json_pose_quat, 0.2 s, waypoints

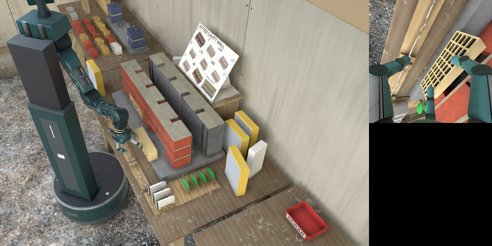R -96 -465 858, 33 -30 -89, 65 -61 45, 96, tips 0 -56 153, 49 28 152, -49 28 153. Base. Camera -1230 -1159 2245, 69 24 -68, 33 -94 0
{"arm": {"position": [-0.096, -0.465, 0.858], "rotation": [0.210, 0.892, 0.389, 0.093], "gripper": 0.096, "thumb": [0.000, -0.056, 0.153], "index": [0.049, 0.028, 0.152], "middle": [-0.049, 0.028, 0.153]}, "base": [0.000, 0.000, 0.000]}

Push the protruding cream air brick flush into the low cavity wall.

{"arm": {"position": [-0.087, -0.473, 0.844], "rotation": [0.209, 0.893, 0.388, 0.091], "gripper": 0.095, "index": [0.048, 0.028, 0.152], "middle": [-0.048, 0.028, 0.153]}}
